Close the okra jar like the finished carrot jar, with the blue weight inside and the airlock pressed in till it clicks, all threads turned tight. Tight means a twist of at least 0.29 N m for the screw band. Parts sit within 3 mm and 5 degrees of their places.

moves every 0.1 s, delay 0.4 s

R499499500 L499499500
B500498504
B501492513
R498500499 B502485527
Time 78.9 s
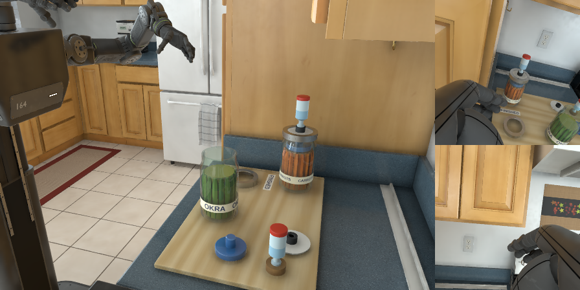C522 R427503423567567532569457442080t513490603i518589604m503590605r489590602l476588586e321505381 L466536529494560420401487497081t513510603i518411604m503411605r489410602l476412586e407545617

L498499497 B503478540
B504471551
B505466559
B506462567
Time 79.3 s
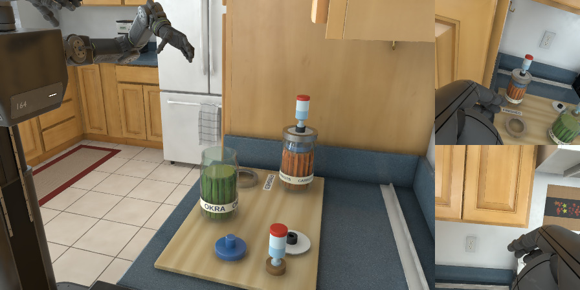C522 R429503424567567533571457444080t513490603i518589604m503590605r489590602l476588586e323505379 L465536531496560420401487495081t513510603i518411604m503411605r489410602l476412586e405544617

B507460572
B507458574
B507458574
B506460571
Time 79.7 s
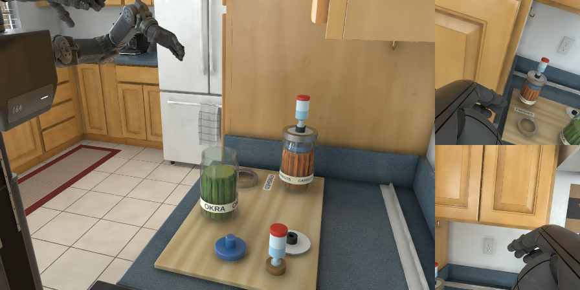C522 R439503425560567544579457456080t513490603i518589604m503590605r489590602l476588586e340505365 L457536536509560421403487479081t513510603i518411604m503411605r489410602l476412586e386544613

B506463566
B505467559
B504472550
B503479538
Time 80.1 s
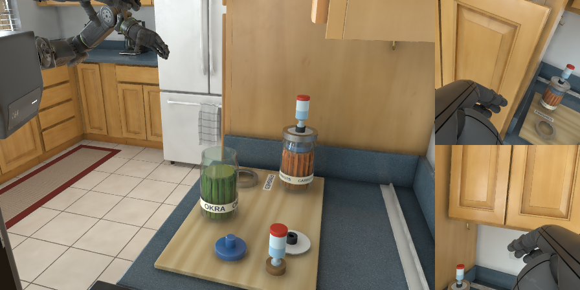C522 R452503430549567556587457475080t513490603i518589604m503590605r489590602l476588586e369505350 L445536542527560425411487457081t513510603i518411604m503411605r489410602l476412586e358545601

B502486525
B501493512
hold
R497499502
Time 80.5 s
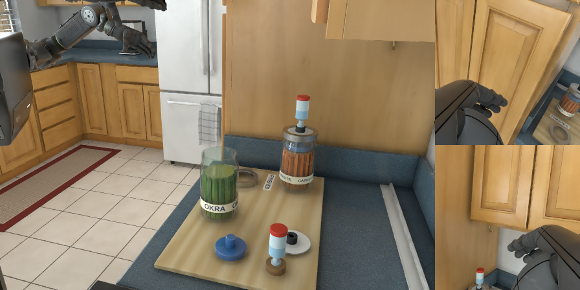C522 R461504435538567564590457490080t513490603i518589604m503590605r489590602l476588586e395505342 L435536544539560431419487443081t513510603i518411604m503411605r489410602l476412586e338545587

hold
hold
hold
hold
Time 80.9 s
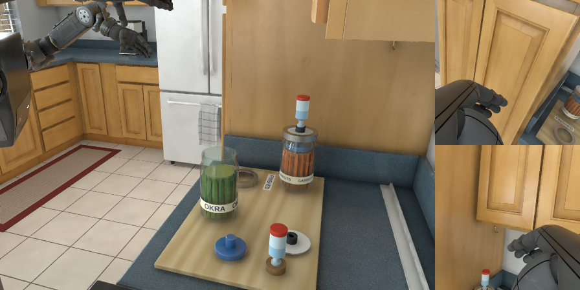C522 R463503437536567565590457493080t513490603i518589604m503590605r489590602l476588586e402505341 L433536545542560432421487440081t513510603i518411604m503411605r489410602l476412586e333545583

hold
Ri501500500r500489501l500497502
Rm501500500r500467495l501480506
Ri502500500m502500500r501449473l505453495
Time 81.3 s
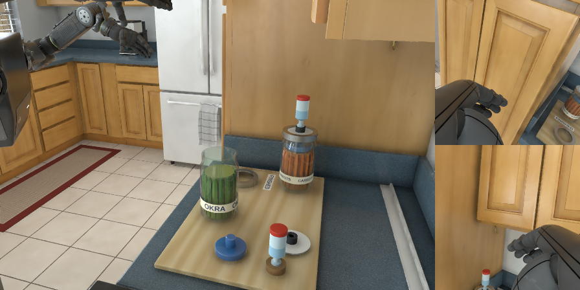C522 R463503437536567565590457493080t513490603i518589604m503590605r489590602l476588586e401505341 L433536545542560432421487440081t513510603i518411604m503411605r489410602l476412586e333545583

Rr502457459l506449470
Rr502480461l504469461
Rr501495482l501493471
Rl500500490
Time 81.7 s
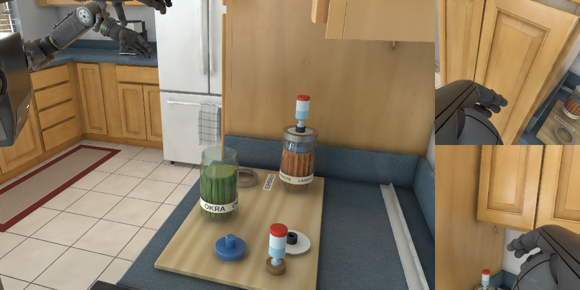C522 R463503437536567565590457493080t513490603i519589604m504590605r490565601l477574591e401505341 L433536545542560432421487440081t513510603i518411604m503411605r489410602l476412586e333545583

Rr500500497l500500496
R500500498r500501496l500500498
R505502494498500499500
R514505487496500499500e501508497
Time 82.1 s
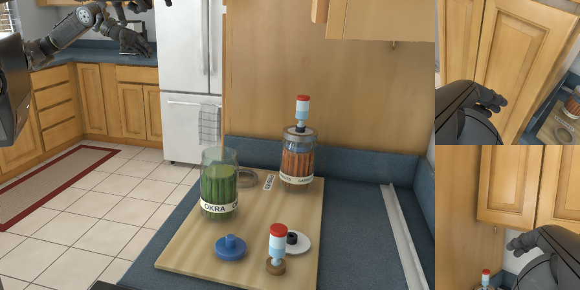C522 R463503437536567565590457493080t513489603i520589604m505590605r492533559l482533553e402505341 L433536545542560432421487440081t513510603i518411604m503411605r489410602l476412586e333545583

R524511478493500498500e502514495
R535518469489499497500e503520493
R543528461486498496500e505529491
R550541456482497496500e508533492
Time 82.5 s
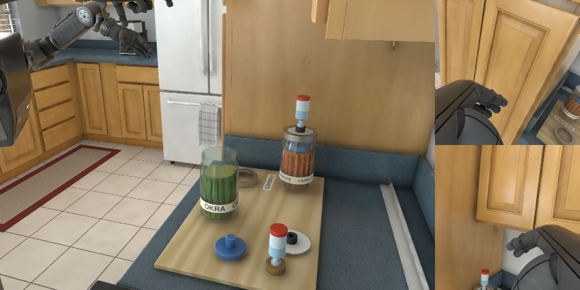C522 R464504436537567564590457494080t513489603i520589604m505590605r492534556l482533551e402505340 L433536545542560432421487440081t513510603i518411604m503411605r489410602l476412586e333545583

R554556453478496496500e511538493
R556571454474493496500e514541495
R553586457471490497500e517543498
R548598464468486497500e519542501
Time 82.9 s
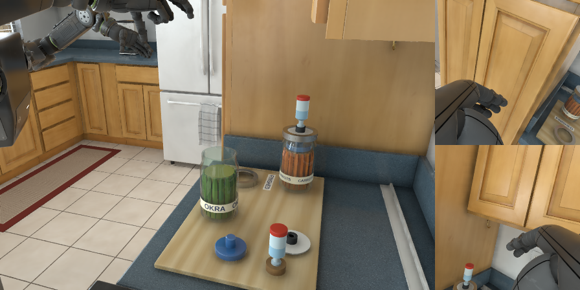C522 R476511426538574556589454501080t513489603i520589604m505590605r492534556l482533551e403512338 L433536545542560432421487440081t513510603i518411604m503411605r489410602l476412586e333545583

R540606473466483497500
R532610482465480497500e524542509 Le500499501
R523609489465477496500e524539511
R515602496466475496500e524532513
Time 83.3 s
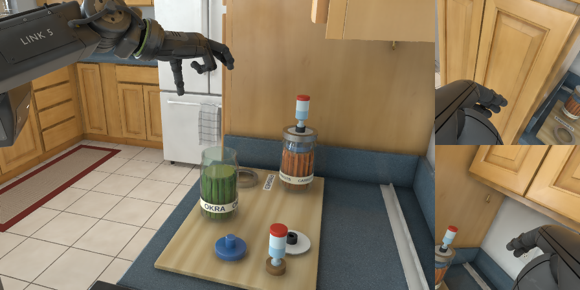C522 R495535410537586536586454523080t513489603i520589604m505590605r492534556l482533551e407525336 L433536545542560432421487440081t513510603i518411604m503411605r489410602l476412586e333545583

R508591500469475496500e522528514
R504576503473477496500e519522513
R500560503478481497500e515517511
R499543502483485497500e512512509
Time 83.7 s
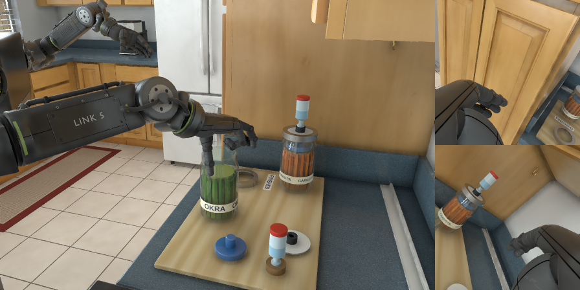C522 R506571403535593510575467558080t513489603i520589604m505590605r492534556l482533551e414539338 L433536545542560432421487440081t513510603i518411604m503411605r489410602l476412586e333545583

R498526501489491499500e508507506
R498512501495495499500
hold
hold
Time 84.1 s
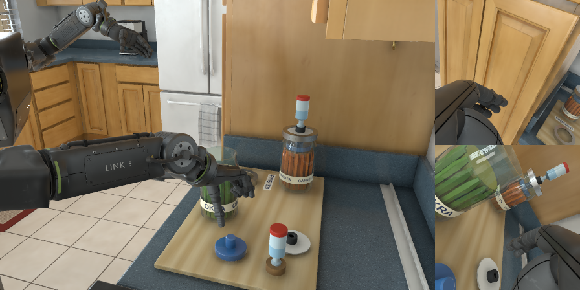C522 R508596403538592491556485582080t513489603i520589604m505590605r492534556l482533551e420547342 L433536545542560432421487440081t513510603i518411604m503411605r489410602l476412586e333545583

hold
hold
hold
hold
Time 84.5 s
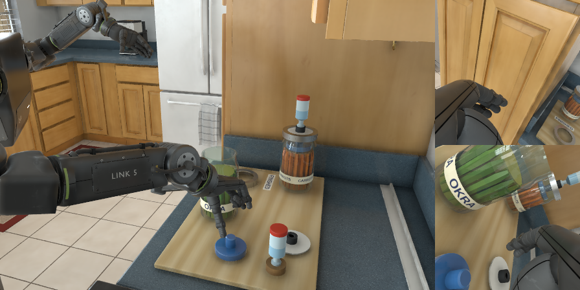C522 R508601403540591487550490586080t513489603i520589604m505590605r492534556l482533551e422548344 L433536545542560432421487440081t513510603i518411604m503411605r489410602l476412586e333545583

R498499499
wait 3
R496505502t500501500i500497501m500499500
R494512504t500506501i500491501m500493500
R493518504t500511501i500486501m500488500
R494521503t500515501i500488500m500488500
R496520502t500513500i500490500m500488500
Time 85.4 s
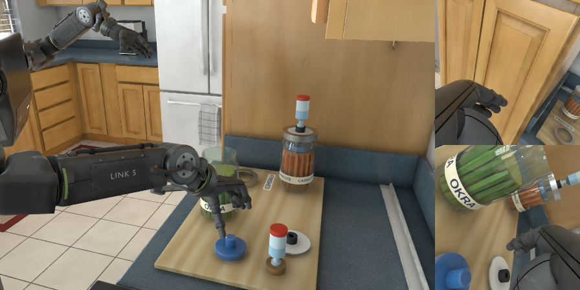C522 R507601403540591487550490586080t513489603i520589604m505590605r492534556l482533551e422548343 L433536545542560432421487440081t513510603i518411604m503411605r489410602l476412586e333545583

R498518501t500512500i500489500m500488500
R499514500t500512500i500489500m500488500
R499512500t500506500i500496500m500495500
R499510500t500504500i500497500m500495500
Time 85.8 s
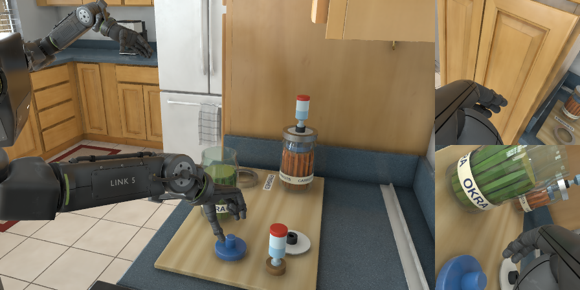C522 R506607404540591487550490586060t513503605i520574605m505577605r492534556l482533551e422550344 L433536545542560432421487440081t513510603i518411604m503411605r489410602l476412586e333545583

R499508500t500503499i500497499m500497499
Rt501520495i499488497m500489497r500500498l501500498
Rt500502500i500498500m500498500r500499500l500500499
Rt501515496i499493499m500492498r500500499l500500499
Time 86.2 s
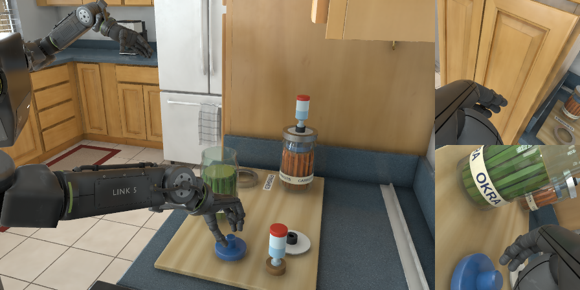C522 R505612404540591487550490586038t513514605i520564606m505565605r492534556l482533551e422552345 L433536545542560432421487440081t513510603i518411604m503411605r489410602l476412586e333545583

Rt499491502i501506501m500504501r500500501l500500501
Rm500504501
Rt499489502
Rt500504501i500496501m500497501
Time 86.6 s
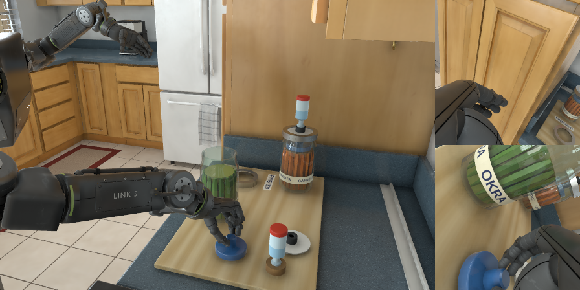C522 R505614404540591487550490586022t513523603i519558605m505559604r492533555l482533549e423553345 L433536545542560432421487440081t513510603i518411604m503411605r489410602l476412586e333545583

Ri500496500
Rt500508500i500495500m500495500
Rt500507500i500494500m500495500
Rt500506499m500495500
